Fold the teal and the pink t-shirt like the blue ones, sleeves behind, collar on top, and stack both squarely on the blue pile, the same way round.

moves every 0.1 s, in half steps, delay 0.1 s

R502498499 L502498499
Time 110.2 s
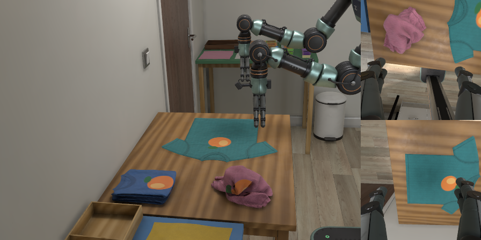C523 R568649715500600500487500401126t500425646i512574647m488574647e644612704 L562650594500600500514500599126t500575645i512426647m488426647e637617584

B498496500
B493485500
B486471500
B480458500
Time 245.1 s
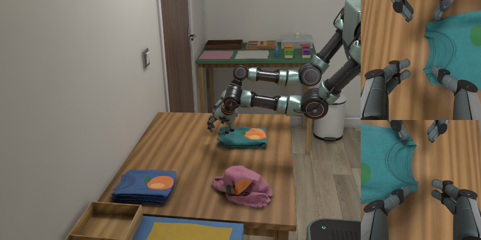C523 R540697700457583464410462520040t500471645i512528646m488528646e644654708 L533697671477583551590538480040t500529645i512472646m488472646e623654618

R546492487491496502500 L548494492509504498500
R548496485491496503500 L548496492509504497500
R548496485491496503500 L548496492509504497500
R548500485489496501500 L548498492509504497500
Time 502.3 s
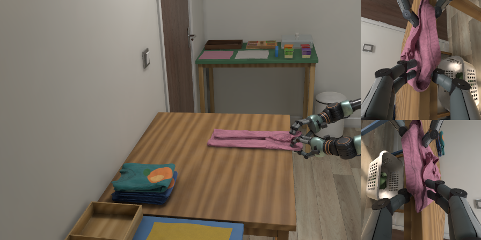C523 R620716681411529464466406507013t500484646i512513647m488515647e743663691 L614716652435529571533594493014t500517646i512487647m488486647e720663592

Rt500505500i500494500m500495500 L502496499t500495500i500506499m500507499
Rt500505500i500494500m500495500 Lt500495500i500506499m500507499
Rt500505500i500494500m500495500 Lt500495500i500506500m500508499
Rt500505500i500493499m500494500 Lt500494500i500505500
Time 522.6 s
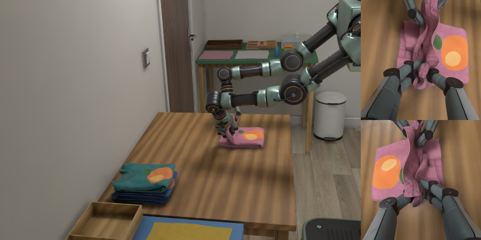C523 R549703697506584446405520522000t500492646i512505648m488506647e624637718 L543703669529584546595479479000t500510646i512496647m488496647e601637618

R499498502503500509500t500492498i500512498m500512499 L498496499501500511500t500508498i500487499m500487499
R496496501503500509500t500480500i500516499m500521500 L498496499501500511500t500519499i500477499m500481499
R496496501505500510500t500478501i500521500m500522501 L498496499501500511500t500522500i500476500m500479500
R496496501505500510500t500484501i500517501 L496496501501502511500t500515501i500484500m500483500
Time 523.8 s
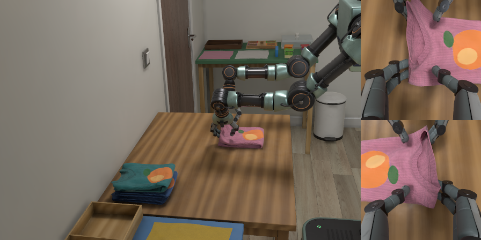C523 R545702699488587453403499522040t500471646i512528646m488528647e631645715 L538702670510587548597501478040t500529645i512472646m488472646e609645618

R491496502504500514500 L491496502502500513500
R489498503506500516500 L489496503502500515500
R484498504506500516500 L486498504502500520500
R484496506505500518500 L484498504502500520500
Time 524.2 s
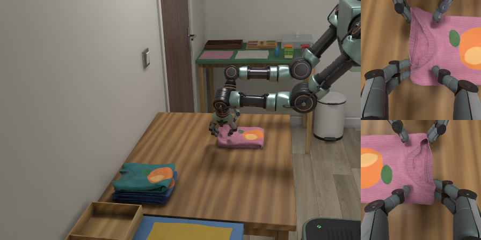C523 R542702699480587455403490522040t500471646i512528646m488528647e633646714 L536702670502587549597510478040t500529645i512472646m488472646e611646618

R482496505507500519500 L482496505503500518500
R482498503507500517500 L482496505503498518500
R480498504505500518500 L480498504504498520500
R479498506505500518500 L478498504504500520500
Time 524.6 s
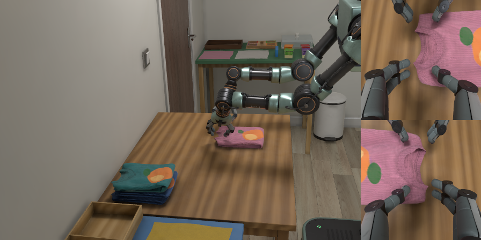C523 R537702700468586459405475521040t500471646i512528646m488528647e635648712 L531702671489586551595525479040t500529645i512472646m488472646e614648618

R477498508505500518500 L475498505503500518500
R475498505505500518500 L475500505504500516500
R484498504 L486500504503500511500
L496498501
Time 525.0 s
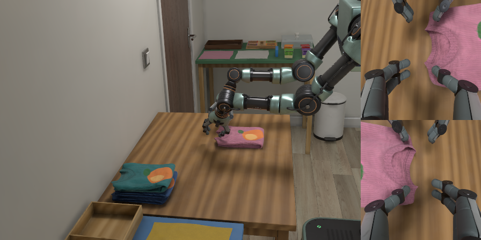C523 R532702701458582462409463520040t500471646i512528646m488528647e635648712 L525702672479582553591536479040t500529645i512472646m488472646e614648618

hold
hold
hold
hold
R507492498 L507490498
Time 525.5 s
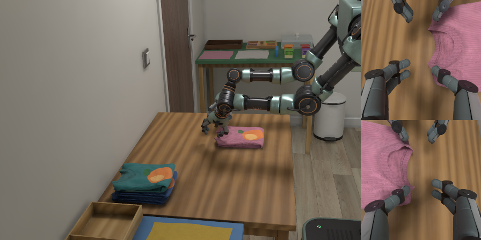C523 R531702701458582462409463520040t500471646i512528646m488528647e635648712 L525702673478582553590538479040t500529645i512472646m488472646e614649618

R513482498 L512482495
R520474496 L520474496
R527470494499500502500 L525470495
R534476490498498501500 L536476492502502499500
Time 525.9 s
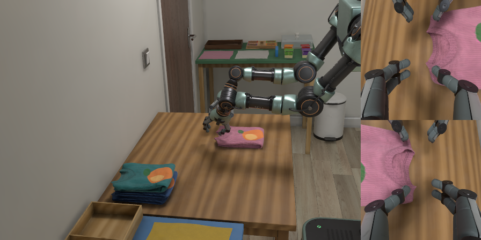C523 R535698701457582462410462520040t500471646i512528646m488528647e639651711 L528698672478582553590538479040t500529645i512472646m488472646e618651618

R541484487496498501500 L543484490505502497500
R546492487493498502500 L549492490507502498500
R548496485491496502500 L547496491509504498500
R548498485491496502500 L548498492509504498500
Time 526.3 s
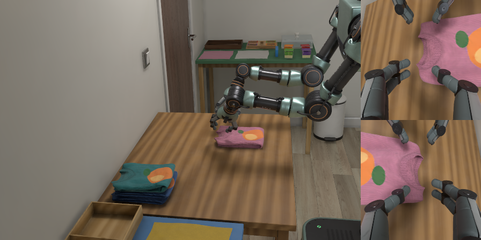C523 R544696698457580457410462520040t500471646i512528646m488528647e647656709 L537696670480580557590537479040t500529645i512472646m488472646e626656616

R546498485491496502500 L548498492509504498500
R549500483491496502500 L551500490509504498500
R548498485491496502500 L549500490507504498500
R548498485491496502500 L549498490507504496500
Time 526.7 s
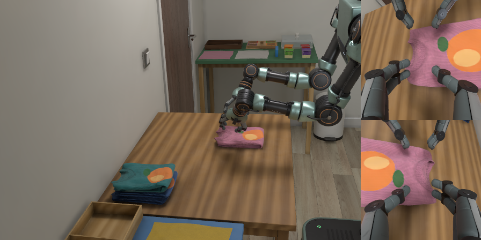C523 R554695695457576451410463520040t500471646i512528646m488528647e656660707 L547696668482576562590538479040t500529645i512472646m488472646e635660613

R546500487493496502500 L547500489509502497500
R545512489496498501500 L545512490
R541522489 L540522491
R531534493 L531532493500502500500
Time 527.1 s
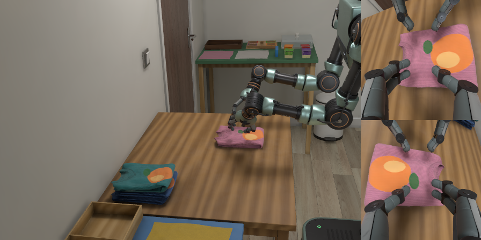C523 R562698693458574448409463520040t500471646i512528646m488528647e665662706 L556698667484574565591537480040t500529645i512472646m488472646e643662611

R520540496 L523540494
R511540499 L511540497
R504538499 L504540499
R502530499 L500530500
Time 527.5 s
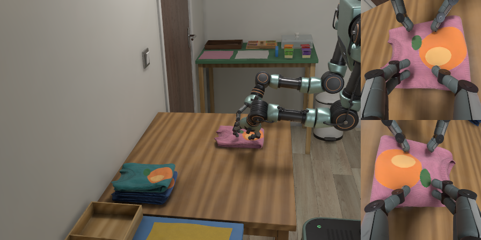C523 R565706692458574448409463520040t500471646i512528646m488528647e668663706 L559706666485574565590537479040t500529645i512472646m488472646e646663610

R502524499 L502522501
R502512501 L502510499
hold
Lt500500501
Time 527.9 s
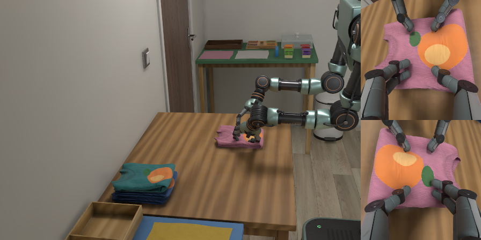C523 R565709692458574448409463520039t500472645i512528646m488528647e668663706 L559709666484574565590537479039t500528645i512472646m488472646e646663609

Rt500498500 Lt500501501
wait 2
B498500500
Rt500498501 Lt500502501 B496500500
R502500499 L502500501 B495500500
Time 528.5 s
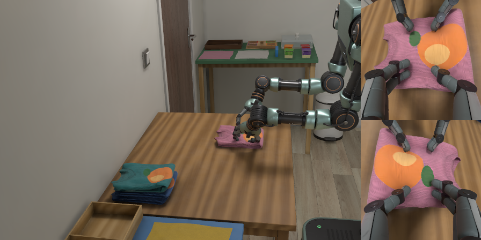C523 R565709692458574448409463520039t500472645i512528646m488528647e668663706 L559709666485574565591537479038t500528645i512472646m488472646e646663609

Rt500497501 B494500500
Rt500496501 B493500500
Lt500504500 B492500500
Rt500495501 B491500500
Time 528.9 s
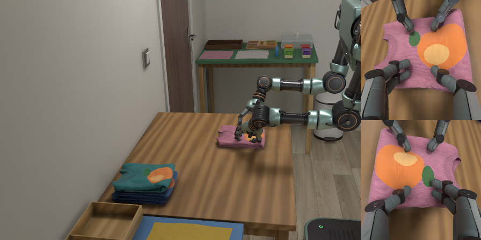C523 R568709692458574448410463520038t500473645i512528646m488528647e671663705 L562709665484574565590537479038t500527646i512472646m488472646e649663609

B490500500
Rt500495501 Lt500504501 B490500500
Rt500495501 Lt500504501 B490500501
Rt500495501 B489500501
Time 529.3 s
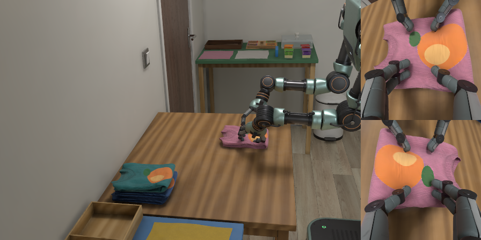C523 R571709691458574448410463520039t500472645i512528646m488528647e674663705 L565709665484574565590537479039t500528645i512472646m488472646e652663608

Rt500495501 B488500500
Rt500494501 Lt500504501 B489500500
B490500500
B490500500
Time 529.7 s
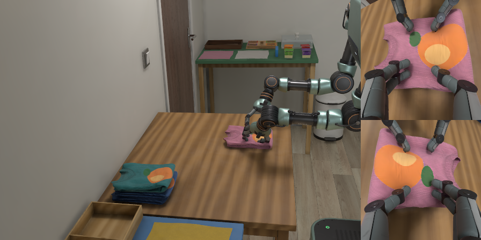C523 R576709689458574448410463520040t500471645i512528646m488528647e679663703 L571709663484574565590537480039t500529645i512472646m488472646e658663607

B490500500
B491500500
B493500500
B493500500
